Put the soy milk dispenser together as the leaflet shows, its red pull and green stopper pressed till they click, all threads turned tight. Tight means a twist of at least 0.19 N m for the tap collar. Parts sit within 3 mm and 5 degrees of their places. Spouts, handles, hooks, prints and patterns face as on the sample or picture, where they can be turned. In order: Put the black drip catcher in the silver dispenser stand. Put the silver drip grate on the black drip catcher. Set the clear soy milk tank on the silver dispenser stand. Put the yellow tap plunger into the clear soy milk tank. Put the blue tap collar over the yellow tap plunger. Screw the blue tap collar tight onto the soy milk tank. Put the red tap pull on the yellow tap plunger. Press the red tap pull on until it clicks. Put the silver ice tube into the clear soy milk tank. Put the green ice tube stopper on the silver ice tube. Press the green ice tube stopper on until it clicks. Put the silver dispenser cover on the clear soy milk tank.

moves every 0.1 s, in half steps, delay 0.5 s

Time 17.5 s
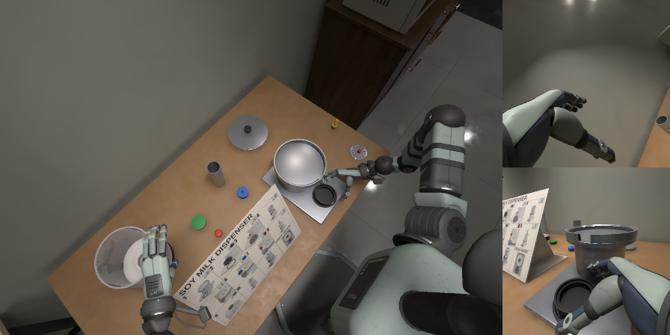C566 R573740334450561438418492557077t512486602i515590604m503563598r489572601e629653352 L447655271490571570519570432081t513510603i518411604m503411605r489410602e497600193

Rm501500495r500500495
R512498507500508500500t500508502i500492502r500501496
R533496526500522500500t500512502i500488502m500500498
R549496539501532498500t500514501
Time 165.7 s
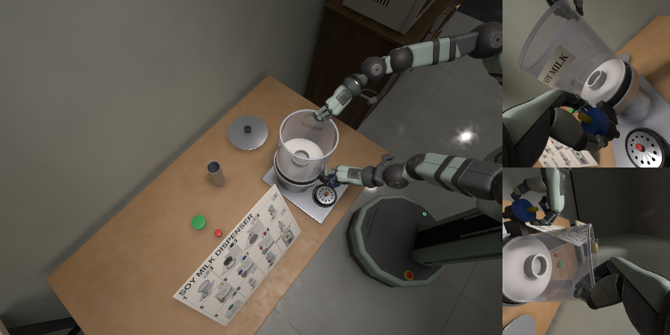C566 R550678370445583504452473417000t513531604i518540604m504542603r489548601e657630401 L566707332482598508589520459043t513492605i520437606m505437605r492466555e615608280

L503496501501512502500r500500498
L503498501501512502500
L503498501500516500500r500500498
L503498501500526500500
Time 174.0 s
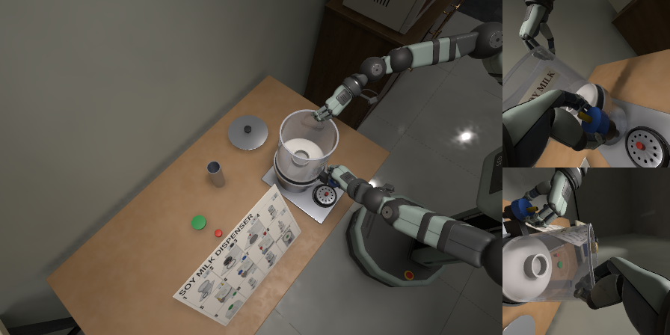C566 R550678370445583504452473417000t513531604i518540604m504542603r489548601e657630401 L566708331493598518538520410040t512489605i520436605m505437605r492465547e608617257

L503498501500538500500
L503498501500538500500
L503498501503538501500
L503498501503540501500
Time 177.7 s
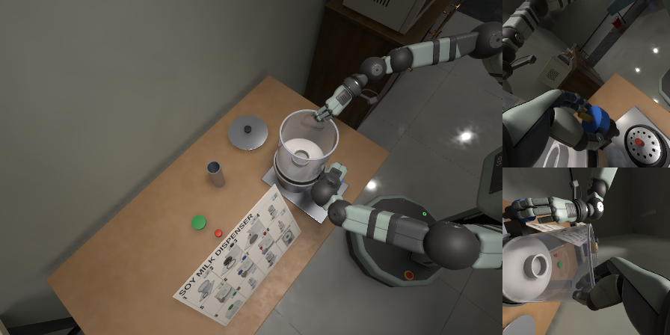C566 R550678370445583504452473417004t513527604i518542605m504545603r489550601e657630401 L566708332513598516446520418046t515492604i520432606m504434606r491464546e596635268

Rr501499500 Lt500499500
hold
hold
hold
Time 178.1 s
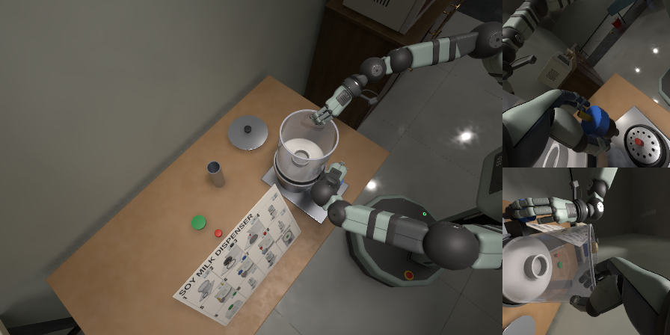C566 R550678370445583504452473417030t512517604i518559605m503560605r489563602e657630401 L566708331513598516446520418063t513499604i520424606m505424606r492466553e596635268

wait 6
L503474498
L504440495500498500500
L509420480497490499500
R504496500 L514420463493478497500
R504474500 L517424449494472494500
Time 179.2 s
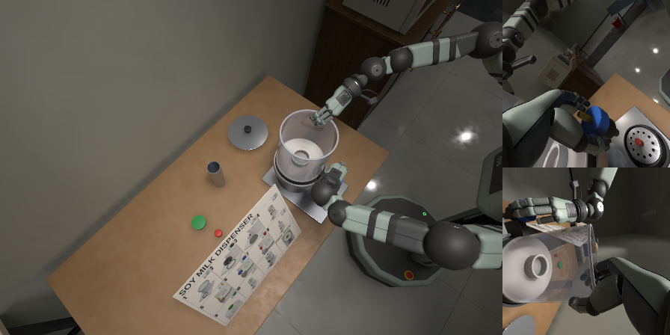C566 R550678370445583504452473417032t512517605i518562606m503561605r490562602e657630401 L566708331513598516446520418062t513498604i520423606m505424606r492466555e596635268

R506442501 L517428444494472494500
R516430511496504500500 L516436440494472494500
R532438527492512498500 L521442437493474493500
R548456545486518497500 L524456444494476490500
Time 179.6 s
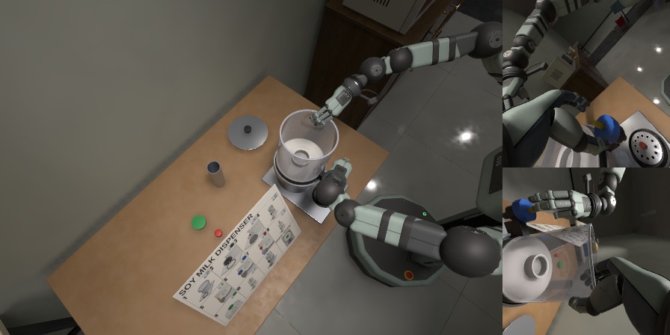C566 R550678370445583504452473417032t512517605i518562606m503561605r490562602e657629401 L567693327512598515453519414062t513498604i520423606m505424606r492466555e601625261

R557474556483520496500 L523472454495480489500
R556488554486518497500 L517486468497488492500
R544494543489514498500 L510494479497492495500
R530496528492508498500 L504498488
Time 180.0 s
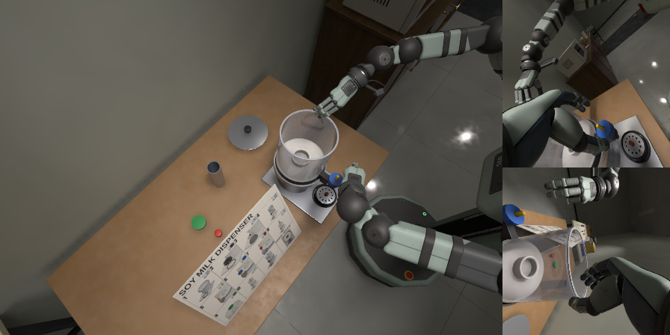C566 R553666373446584504449471419032t512517605i518562606m503561605r490562602e662623402 L570679314514598513473517405062t513498604i520423606m505424606r492466555e613614249

R518498517494504499500 L502500496
R510498508
R507498503500502500500
L504498500
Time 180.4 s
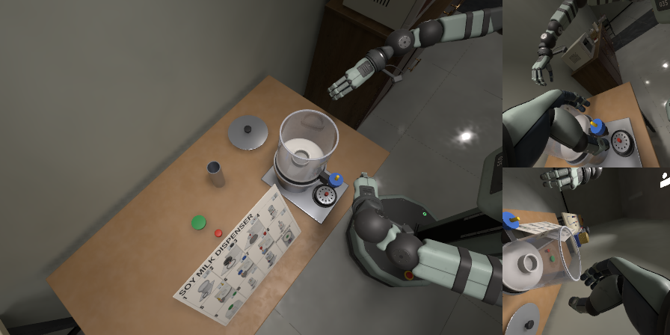C566 R565662385448585503437464431032t512517605i518562606m503561605r490562602e674618411 L574675306519597513486515402062t513498604i520423606m505424606r492466555e619611242

hold
hold
hold
hold
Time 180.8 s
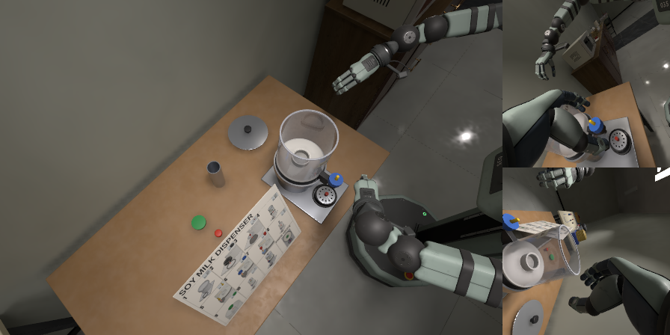C566 R566662386448586502436463433032t512517605i518562606m503561605r490562602e677618413 L573676305519597512486515402062t513498604i520423606m505424606r492466555e619611242

R504500502 L504498502
hold
hold
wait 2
B501504498
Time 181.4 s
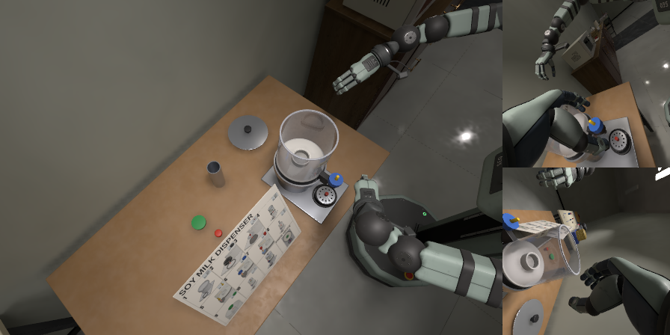C566 R566662386448586502436463433032t512517605i518562606m503561605r490562602e677618413 L574676305519597512486515402062t513498604i520423606m505424606r492466555e619611242

L503498501 B502509494
B503516490
B504521487
B506527484
B507532481
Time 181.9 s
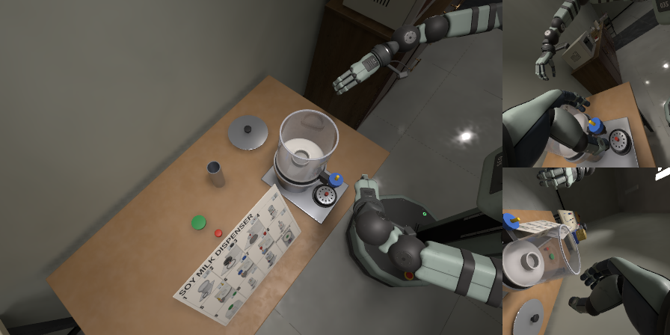C566 R566662387448586502436463433032t512517605i518562606m503561605r490562602e677618413 L574675306519597512485515402062t513498604i520423606m505424606r492466555e619611242

B508537477
B509541474
B511546471
B512550469
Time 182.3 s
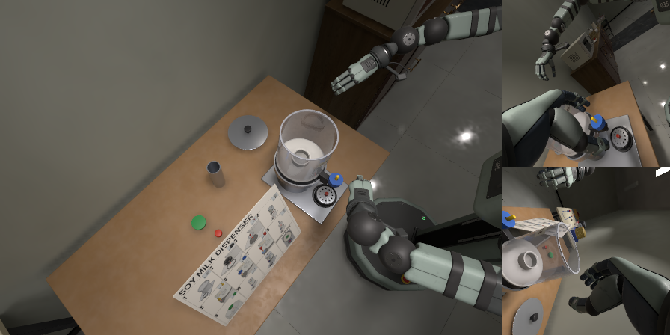C566 R564662385448586504433463436032t512517605i518562606m503561605r490562602e675618407 L568675304519597512482515403062t513498604i520423606m505424606r492466555e610611238

B512554467
B513557465
B514559463
L501498499 B515562461
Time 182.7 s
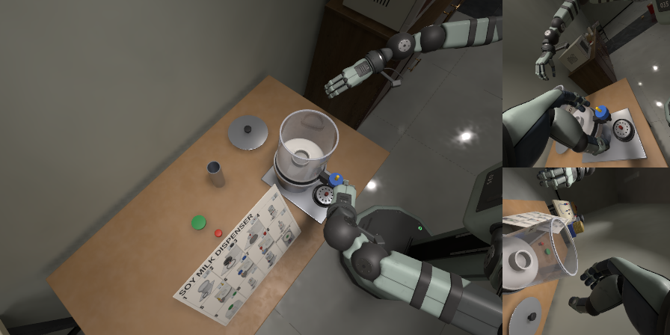C566 R558662382449586508428463441032t512517605i518562606m503561605r490562602e670618395 L556675301520597510474515405062t513498604i520423606m505424606r492466555e593611232

B515564460
B516565460
B516566459
B516566458
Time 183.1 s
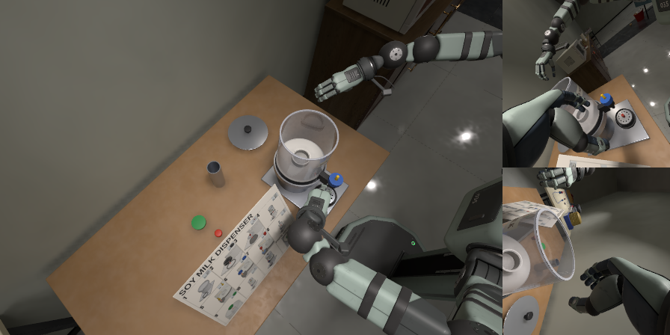C566 R549662378450586514422463449032t512517605i518562606m503561605r490562602e663618379 L538675297521597508464515408062t513498604i520423606m505424606r492466555e568611226

B516566459
B516566460
B516565460
B515563460
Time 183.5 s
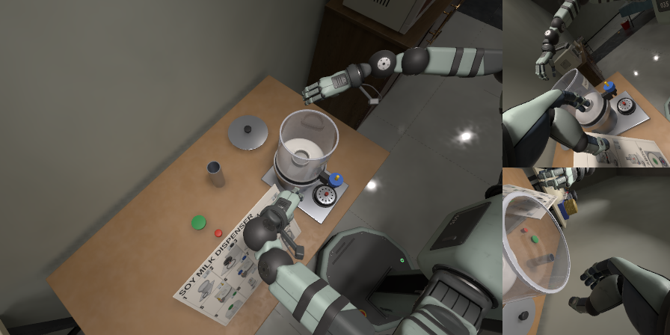C566 R539662375452586520417463459032t512517605i518562606m503561605r490562602e652618362 L518675297522597505453515413062t513498604i520423606m505424606r492466555e539611221

B514560462
B513558464
B513555466
B512552468
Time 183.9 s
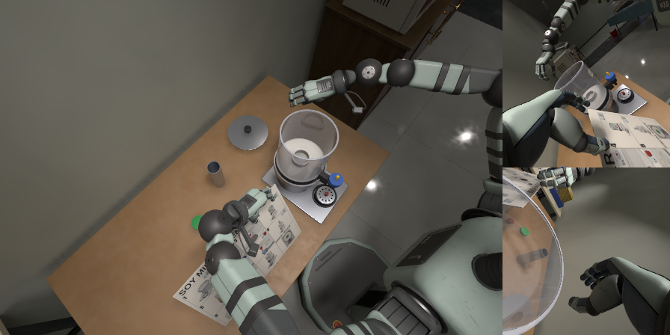C566 R527662374456586526412463471032t512517605i518562606m503561605r490562602e639618347 L495675299523597502441515421062t513498604i520423606m505424606r492466555e509611221

B511548470
B510543473
B509539476
B508534479
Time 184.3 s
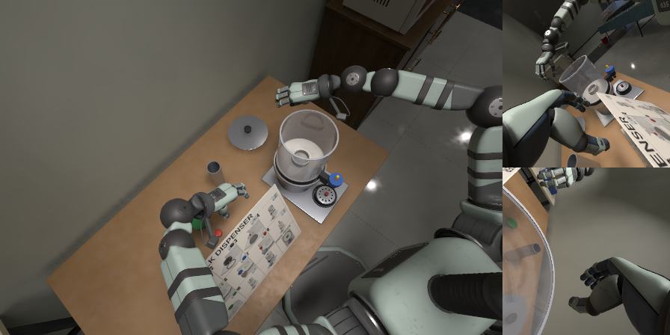C566 R518662373459586531409463481032t512517605i518562606m503561605r490562602e626618334 L478675302523597500433515427062t513498604i520423606m505424606r492466555e482611224

R504498499 B506529482
B505523485
B504518489
B503512493
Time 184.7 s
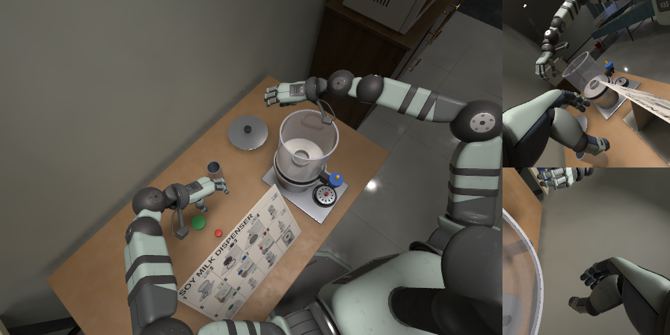C566 R511662374461586534408463487032t512517605i518562606m503561605r490562602e615618326 L466676306523597498428515432062t513498604i520423606m505424606r492466555e463611228

B501506496
hold
hold
hold
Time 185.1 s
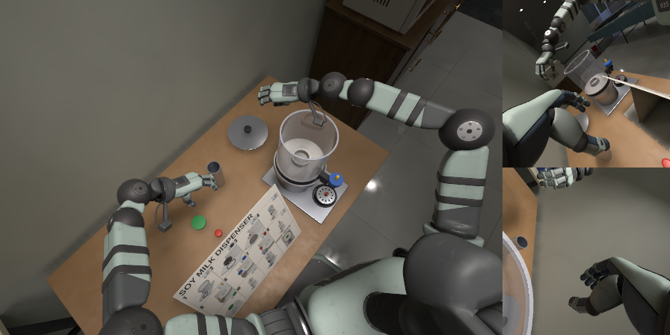C566 R507662375463586536407463492032t512517605i518562606m503561605r490562602e608618322 L459675309522597497425515436062t513498604i520423606m505424606r492466555e452611231

hold
hold
hold
hold
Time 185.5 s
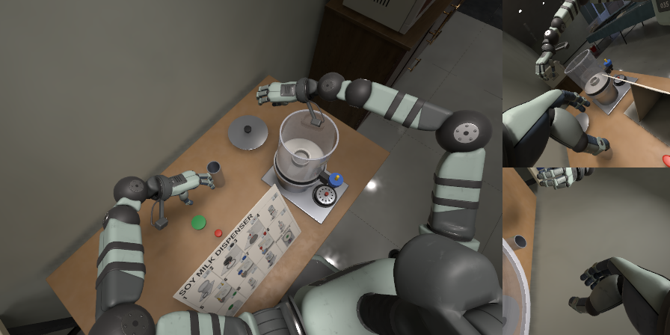C566 R507662375463586536407463492032t512517605i518562606m503561605r490562602e608618321 L459675309522597497424515436062t513498604i520423606m505424606r492466555e451611232

hold
R542486499495508505500 L498534491491490495500t500497500m501501499
R580476502489518509500 L494570486484480491500t500494500i500503499m501505499
R598472505488522513500 L492586483480476488500m500505500
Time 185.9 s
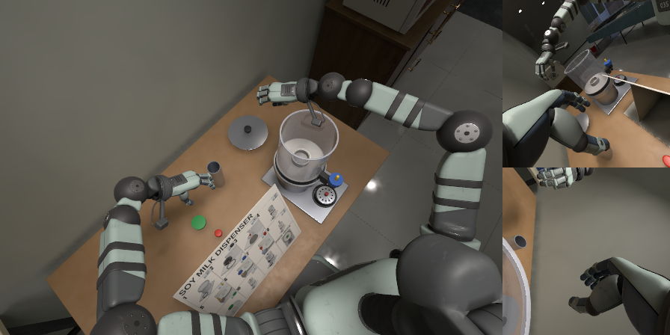C566 R507662375463586536407463492032t512517605i518562606m503561605r490562602e607618321 L459675309522597497424515436062t513498604i520423606m505424606r492466555e451611232

R603476504488520513500 L491586481480476488500t500495500i500504500m500505500
R605482505487520515500 L488588482481476486500t500499500i500501500m500500501
R605490505487522515500 L488588482481474486500t500492500i499505500m500503500
R603494504490522514500 L488588482484474485500t500499500i500502500m500501500
R605496503492520514500e584540470 L491586481484476483500t500496500i500503500m500503499
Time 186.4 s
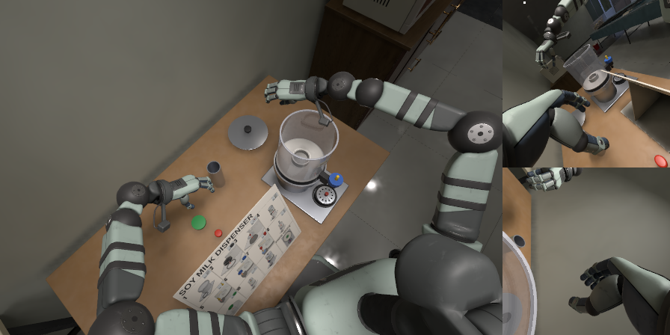C566 R520658376462586535410458505032t512517605i518562606m503561605r490562602e620617318 L457688307529595490433513426054t513493604i520426605m506427605r492466555e448615234

R605498503491518516500 L489586480484474483500t500503500i500501500m500501500
R605500505493520517500 L488584482486474484500
R603500504494520515500 L492584483488474482500m500499500
R603500502496518515500e567572463 L494582484488476482500t500501500
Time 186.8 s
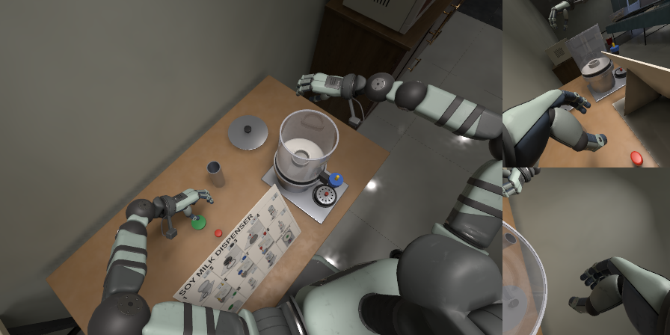C566 R540655378458584534416450521032t512517605i518562606m503561605r490562602e640620311 L455705303540590484448508415047t513489604i520429605m505430605r492466555e441625236

R601502502496518515500e561594468 L502570486490478485500
R603504504498518516500e548600470 L511554491493482488500
R607506505498518516500e538596467 L512536495
R605506503499518516500e528588466 L509520496
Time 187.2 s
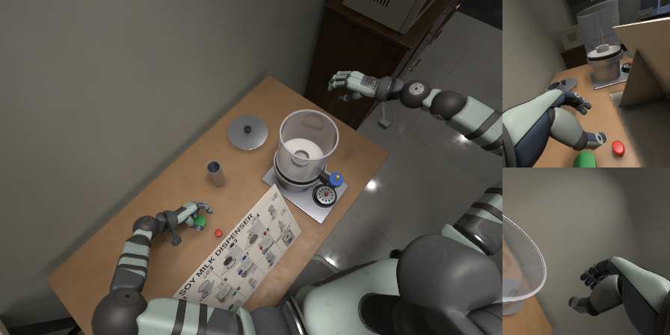C566 R563655379454581536427442536032t512517605i518562606m503561605r490562602e658632303 L453724300555582483466503406047t513490604i520431605m505431605r492466555e435639237

R589504502500516515500e520564468 L505508497e502504507
R568502501499512510500 Le499504502
R544504500498508506500
R523498500501506502500
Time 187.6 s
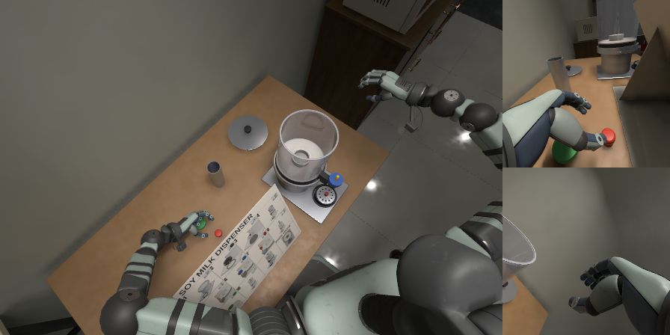C566 R588655381449575542442434548032t512517605i518562606m503561605r490562602e669654295 L455739297566574487480500402048t513491604i520431605m505430605r492466555e433650237

R509498498
hold
hold
R501498498
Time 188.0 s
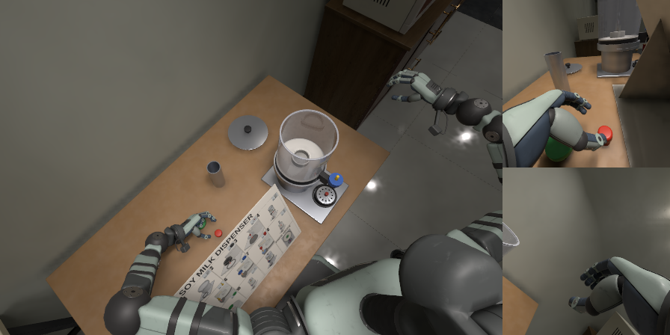C566 R603656382447571546452430553032t512517605i518562606m503561605r490562602e672665290 L455740297565574487480500402048t513491604i520431605m505430605r492466555e433651237

hold
hold
hold
hold
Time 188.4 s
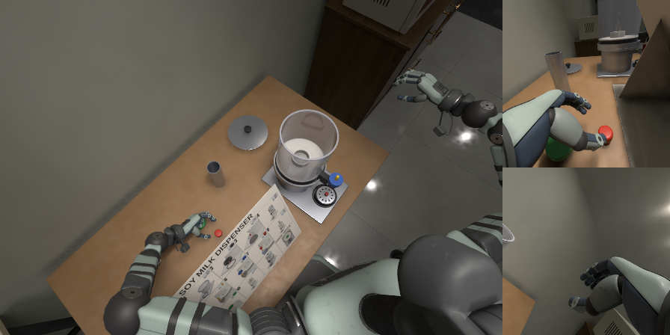C566 R605655382448571547454430554032t512517605i518562606m503561605r490562602e673666289 L455740297565575487480500402048t513491604i520431605m505430605r492466555e433651237

hold
R499498498
L499500498
R499498496
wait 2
L510512493
L518526487
L518534487
L515536490
L512536493
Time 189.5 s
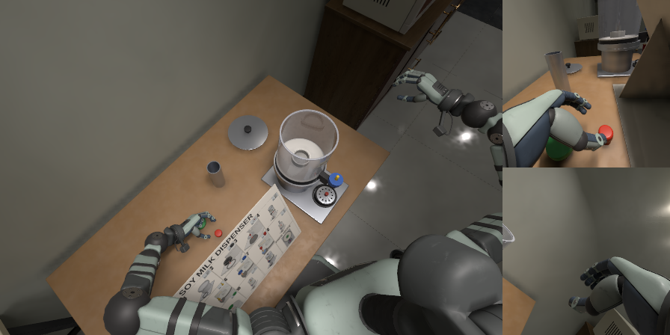C566 R605655382448571547454430554032t512517605i518562606m503561605r490562602e673666289 L455740297565575487480500402048t513491604i520431605m505430605r492466555e433651237

L509530496
L505516497
L501504498
hold
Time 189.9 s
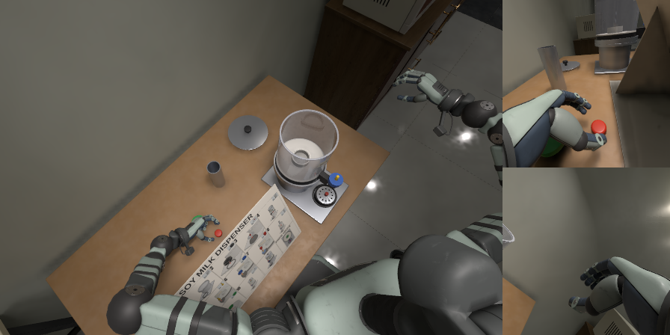C566 R605655382448571547454430554032t512517605i518562606m503561605r490562602e673666289 L459747295565574487480500402048t513491604i520431605m505430605r492466555e433655239

hold
hold
R475498493502486492500t500498500i500502500m500502500r500502500 Lt500496500i500504500m500503500
R449496488503472482500 L501500498t500495500i500505500m500505500
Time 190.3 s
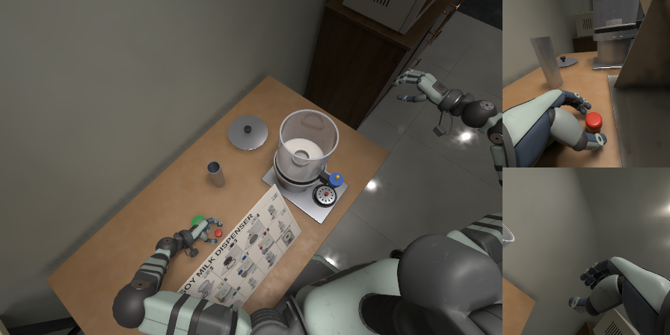C566 R605655382448571547454430554032t512517605i518562606m503561605r490562602e673666289 L460751294565575487480500402048t513491604i520431605m505430605r492466555e433658240

R441496487504468478500m500502500 Lt500495500i500505500
R442496485507468477500 Lt500496500i500505500m500505500
R444496486510470480500 L501498498t500496500i500505500m500505500
R446496485512470480500 Lt500496500i500505500
R448496485514468481500 Lt500496500i500504500m500504500
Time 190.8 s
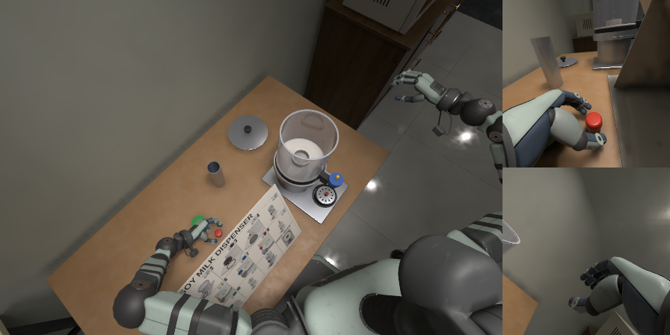C566 R600655381447574543444432548035t512516605i518563606m503563605r490564602e672661292 L460751294565575487480500402042t513488604i520434605m505433605r492466555e433658240

R446496487515468484500 Lt500496500i500504500m500504500
R446498487515468485500 Lt500496500i500504500m500504500
R448498485516468486500 Lt500496500i500504500m500504500
R450496486520470487500 Lt500501500i500499500m500504500
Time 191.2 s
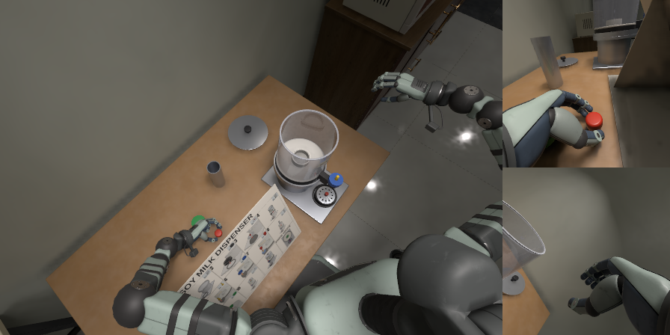C566 R587655378451579536425441528036t512515605i518564606m503564605r490564602e667650298 L460752294565575487480500402032t513483604i520440605m505439605r492466555e433658240

R452496486520470489500 L501492498i500499500m500505500
R452498486519468491500 L504466499t500493498i499503499m500501499
R452498486521468491500 L509436505501502498500t501485496i499507498m500503498r500500498
R456500487523470494500 L524418517499510498500t501481495i499510498m500505497
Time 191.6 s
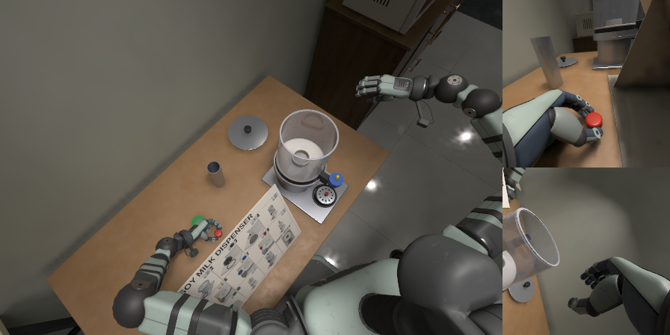C566 R575655375452581533414449501036t512515605i518564606m503564605r490564602e661641304 L460752294565575487480500402024t513480605i520443605m505443605r492466555e433658240

R458500488522470496500 L543412531497520495500r500500497
R467502491517474499500 L541430530497520495500t499507503i501497502m500499502r500500502
R485502496 L522466517499512496500t499508504i501498502m500500503
L505490504501504498500t499506503i501501501m500501502
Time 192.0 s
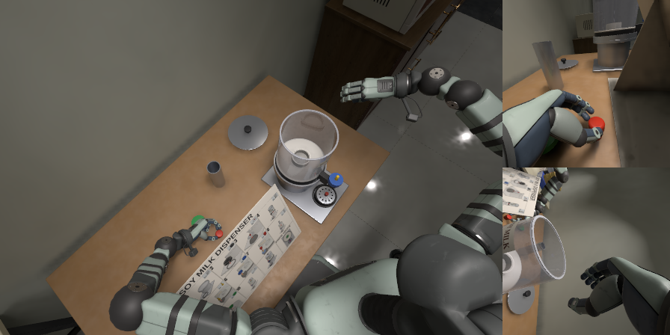C566 R564655373450580533414458473036t512515605i518564606m503564605r490564602e654634309 L461745295566574487480500402016t513475603i519446605m505446604r492466555e433653238

R501496496502500501500 Lt500499501i500505500m500504500
Lt500496501i500505500m500505500
Li500505500m500505500
Lt500499500i500502500m500500501
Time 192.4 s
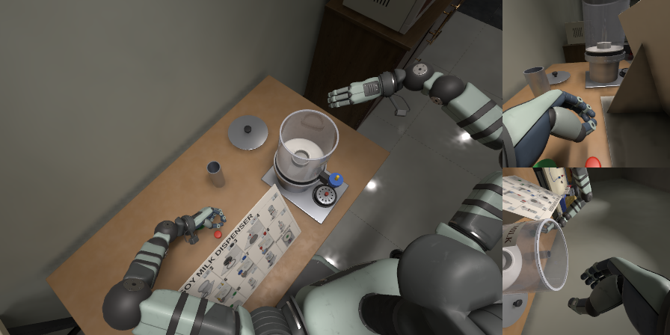C566 R557656371446577533419463454036t512515605i518564606m503564605r490564602e648632313 L468731301566572477468500405010t513471604i520449605m505449605r492466555e435644242

L495502496500498500500t500505500i500493500m500494500
L488508492499496502500t500509500i500489500m500490500
L482512489501494502500t500512500i500486500m500488500
L482514489501494502500t500512500i500487500m500488500
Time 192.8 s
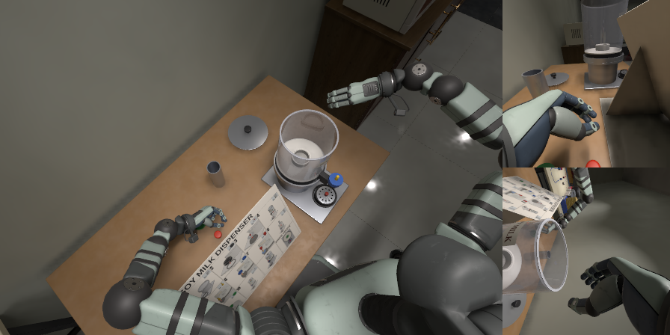C566 R557656371446577534420464453036t512515605i518564606m503564605r490564602e649632313 L467731301566572478468500405001t513468605i520455605m505454605r492466555e435644242

L482514489499494502500t500512500i500488500m500488500
L482512491500494500500t500511500i500490500m500490500
L482512491502494501500
L482514489501496502500
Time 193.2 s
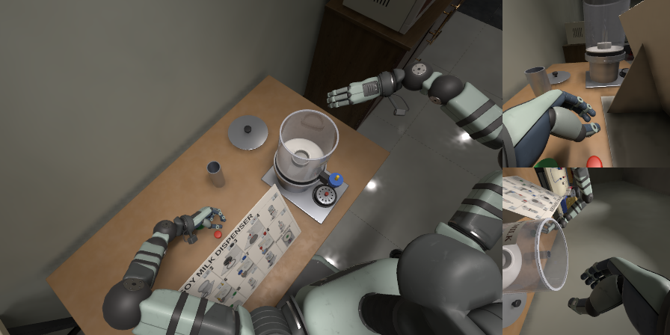C566 R557656371446577534420464453036t512515605i518564606m503564605r490564602e649632313 L465732300566572480471500404019t513476605i520445605m505445605r492466555e435645241

L482514489499496502500
L482512491499494502500
L482512491501494502500
L482512491501494502500
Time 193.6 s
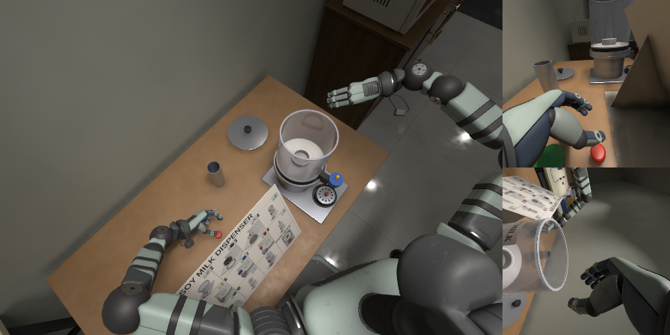C566 R557656371446577534419463453036t512515605i518564606m503564605r490564602e649632313 L461736298566573483475500403044t513489605i520432605m505432605r492466555e434647239

L488508492
hold
hold
hold
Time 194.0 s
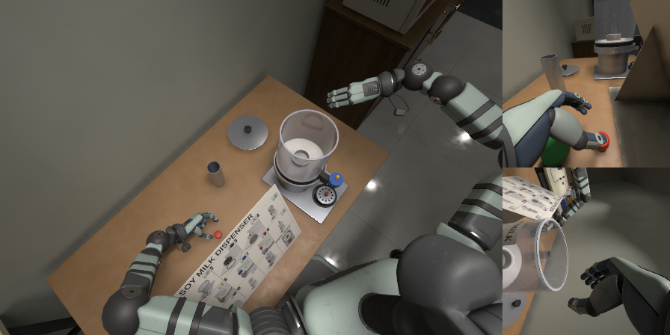C566 R557656371446577534419464453036t512515605i518564606m503564605r490564602e649632313 L457739296566574485479500402047t513491605i520431605m505431605r492466555e433649237

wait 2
L510512495
L519528491
L522536490
L517536490
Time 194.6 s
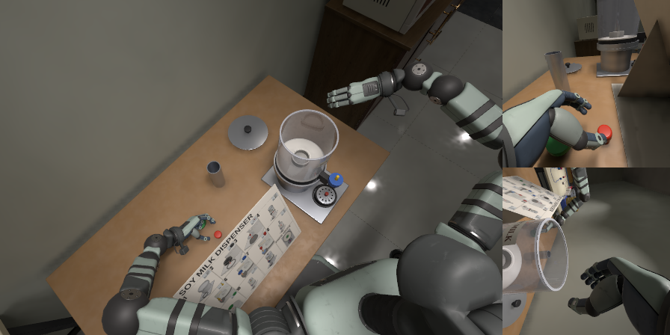C566 R557656371446577534419464453036t512515605i518564606m503564605r490564602e649632313 L455740295565574487480500402047t513491605i520431605m505431605r492466555e433650236

L512532493
L509528496
L504516499
L502504499
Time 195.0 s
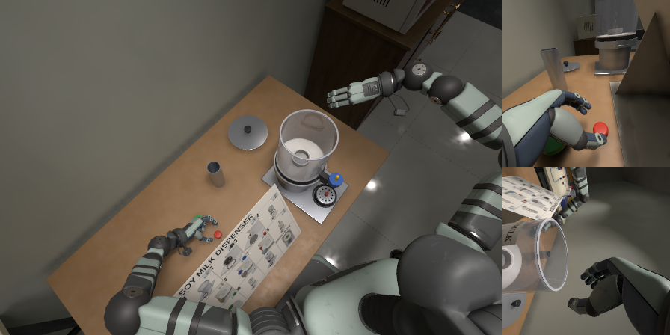C566 R557656371446577534419464453036t512515605i518564606m503564605r490564602e648632313 L458745294565574486480500402047t513491605i520431605m505431605r492466555e432653238

hold
hold
hold
Lt500494500i500504500m500504500
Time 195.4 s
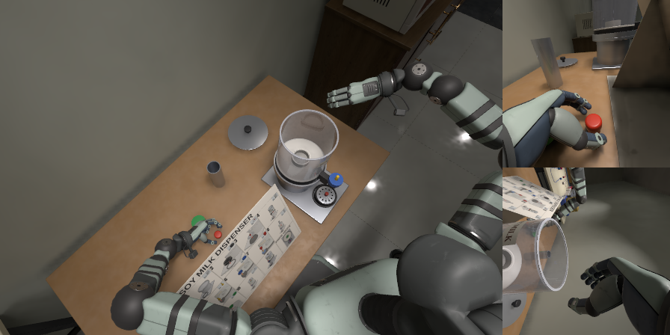C566 R557656371446577534419464453036t512515605i518564606m503564605r490564602e648632313 L460751293565574486480500402047t513491605i520431605m505431605r492466555e433658240

Lt500493500i500505500m500505500
Li500505500m500505500
Lt500495500i500505500m500505500
Lt500495500i500505500m500505500
Lt500495500i500506500m500505500
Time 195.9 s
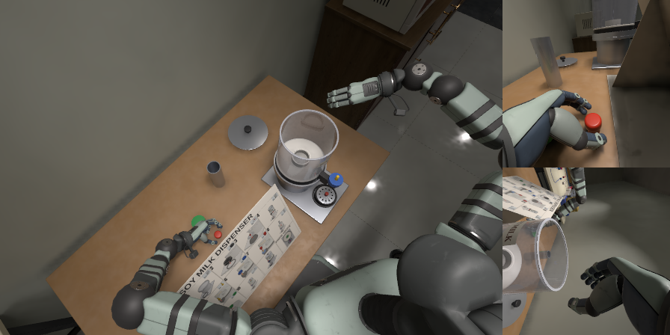C566 R557656371446577534419464453036t512515605i518564606m503564605r490564602e649632313 L460751293565574486480500402042t513488605i520433605m505433605r492466555e433658240

Lt500495500i500506500m500505500
Lt500494500i500506500m500505500
Lt500499500i500506500m500501500
Lt500494498i499502499m500502499
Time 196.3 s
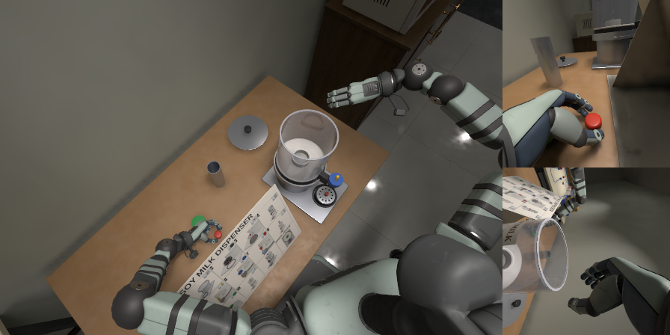C566 R557656371446577534419464453036t512515605i518564606m503564605r490564602e649632313 L460751293565574486480500402031t513482605i520439605m505439605r492466555e433658240

L501500498t501486496i499505498m500506498r500500498
Lt502479493i499508497m499509496
Lt502479493i499510497m499510496r500500497
Li498511497
